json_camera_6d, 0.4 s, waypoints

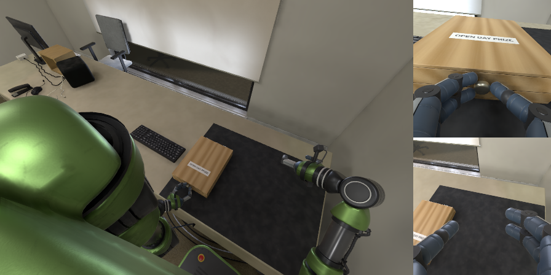R 335 81 648, 13 -19 97, 99 13 -11, 62, tips 0 -40 145, 12 39 147, -12 39 147. L -116 292 1020, 48 -43 77, 86 40 -31, 17, tips 0 19 145, 12 -14 146, -12 -16 146. Base. Head 35 52. Camera 1034, 0 -62 -78
{"right": {"position": [0.335, 0.081, 0.648], "rotation": [0.110, -0.972, -0.205, 0.985, 0.134, -0.105], "gripper": 0.062, "thumb": [0.000, -0.040, 0.145], "index": [0.012, 0.039, 0.147], "middle": [-0.012, 0.039, 0.147]}, "left": {"position": [-0.116, 0.292, 1.020], "rotation": [0.176, -0.810, -0.560, 0.861, 0.403, -0.311], "gripper": 0.017, "thumb": [0.000, 0.019, 0.145], "index": [0.012, -0.014, 0.146], "middle": [-0.012, -0.016, 0.146]}, "base": [0.000, 0.000, 0.000], "head": [0.619, 0.900]}

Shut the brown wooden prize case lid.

{"right": {"position": [0.334, 0.081, 0.648], "rotation": [0.110, -0.972, -0.205, 0.985, 0.134, -0.106], "gripper": 0.062, "thumb": [0.000, -0.040, 0.146], "index": [0.012, 0.039, 0.147], "middle": [-0.012, 0.039, 0.147]}, "left": {"position": [-0.116, 0.292, 1.021], "rotation": [0.176, -0.810, -0.559, 0.861, 0.402, -0.311], "gripper": 0.049, "thumb": [0.000, 0.032, 0.145], "index": [0.012, -0.040, 0.146], "middle": [-0.012, -0.030, 0.147]}, "base": [0.000, 0.000, 0.000], "head": [0.616, 0.901]}
